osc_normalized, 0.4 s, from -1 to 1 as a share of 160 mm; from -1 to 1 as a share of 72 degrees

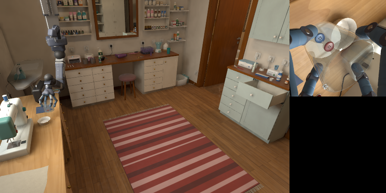R 469 -231 230, 53 -26 -81, 21 -89 41, 82, tips 0 -51 146, 47 0 146, 0 47 146, -50 -1 146. Base. Camera 2048 -203 1036, -75 46 -47, 52 85 0

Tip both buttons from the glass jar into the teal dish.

[0.000, 0.000, 0.000, 0.000, 0.000, 0.000, 0.10, 0.000, 0.000, 0.000, 0.000, 0.000, 0.000, 0.000, 0.000, 0.000, 0.000, 0.000, 0.000, -0.063, -0.024, -0.018]
